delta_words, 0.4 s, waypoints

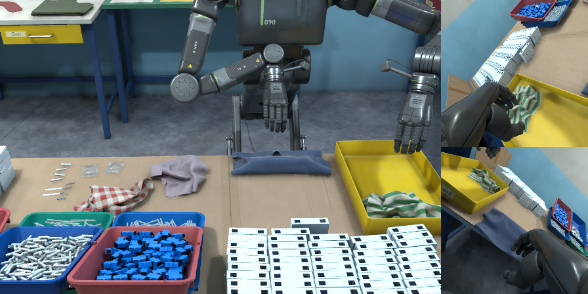R 181 740 1301, 1 99 -13, 1 -13 -99, 42, tips 15 18 124, 21 75 125, 4 74 125, -13 75 122, -28 77 110. L 468 651 1040, 0 100 0, 46 0 89, 36, tips 15 -21 124, 21 -72 126, 4 -72 125, -12 -72 122, -28 -74 110. Base. Camera 808, -1 53 85, 100 1 0

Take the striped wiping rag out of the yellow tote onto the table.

R left 90 up 58 near 122 tipaway 7 ccw 1 tipright 21 close 1t500502500i500499500m500500500r500500500l500500500 L right 10 down 11 near 31 ccw 16 close 1t500500500i500500500m500500500r500500500l500500500 B500500500
